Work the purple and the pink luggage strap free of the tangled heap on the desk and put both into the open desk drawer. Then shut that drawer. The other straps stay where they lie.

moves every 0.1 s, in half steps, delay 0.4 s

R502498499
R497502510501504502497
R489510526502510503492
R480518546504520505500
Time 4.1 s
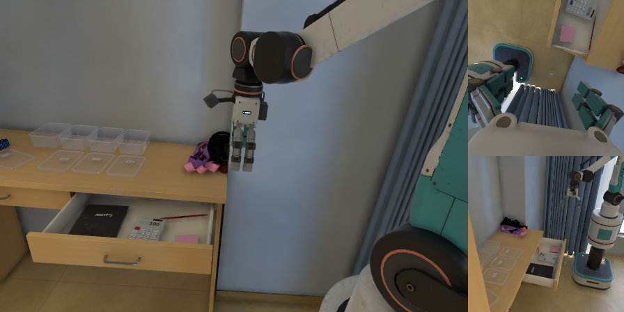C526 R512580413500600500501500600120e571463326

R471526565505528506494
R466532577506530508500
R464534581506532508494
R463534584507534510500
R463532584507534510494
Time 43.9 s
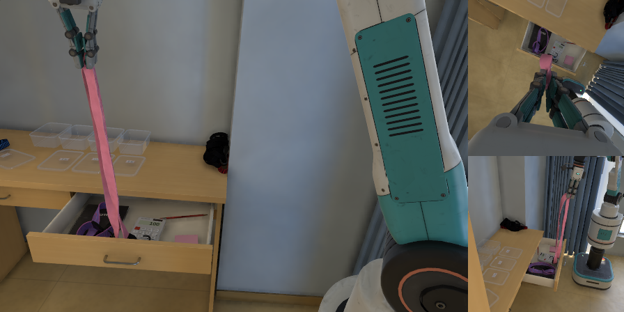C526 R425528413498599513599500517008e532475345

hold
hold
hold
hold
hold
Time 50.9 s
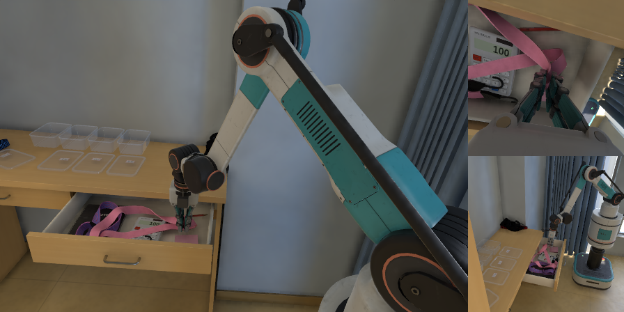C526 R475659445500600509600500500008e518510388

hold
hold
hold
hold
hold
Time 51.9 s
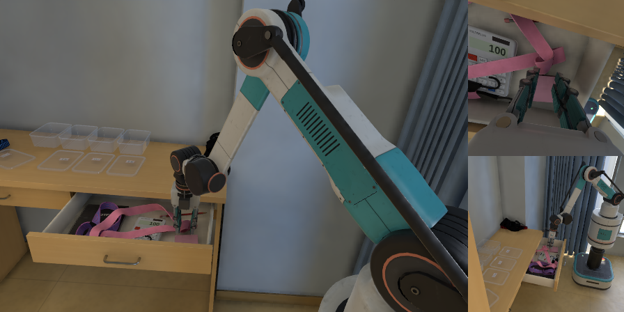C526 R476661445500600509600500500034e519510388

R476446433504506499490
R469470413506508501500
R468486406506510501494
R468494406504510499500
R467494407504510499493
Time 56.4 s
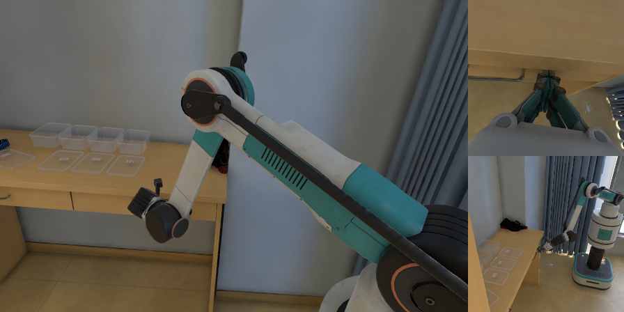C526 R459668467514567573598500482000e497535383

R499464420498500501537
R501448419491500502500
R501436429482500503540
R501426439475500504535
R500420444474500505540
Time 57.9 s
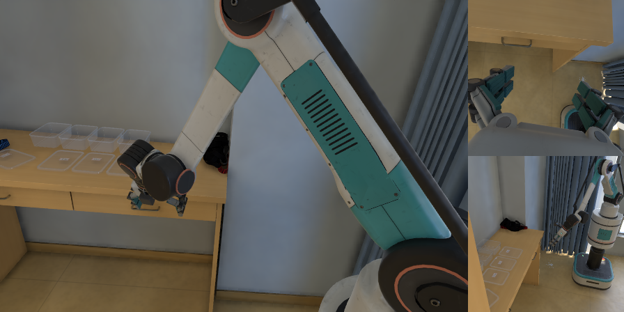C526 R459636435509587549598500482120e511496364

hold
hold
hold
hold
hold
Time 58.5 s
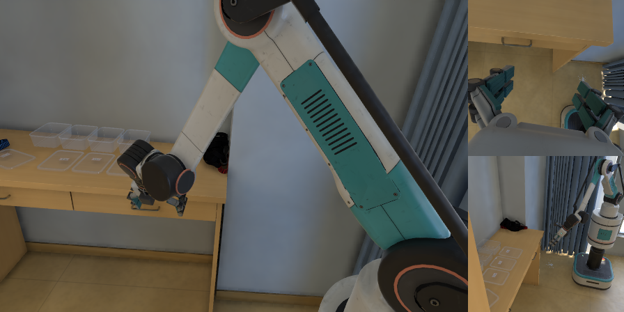C526 R459636435509586549598500483120e511496364

done
